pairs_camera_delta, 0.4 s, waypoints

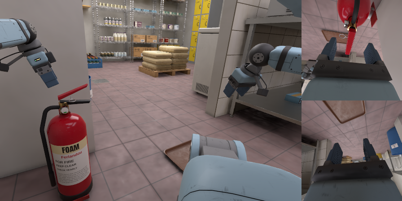R 345 -36 694, -18 68 71, -94 8 -33, 58. L -370 -76 626, 25 83 49, -52 -32 80, 76. Camera 719, 4 -93 -35

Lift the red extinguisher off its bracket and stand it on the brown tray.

R: position x=-5 y=+32 z=+12 rotation rx=+0.5 ry=-1.6 rz=-0.5 | L: position x=+1 y=+44 z=+19 rotation rx=+0.4 ry=+1.1 rz=+0.1
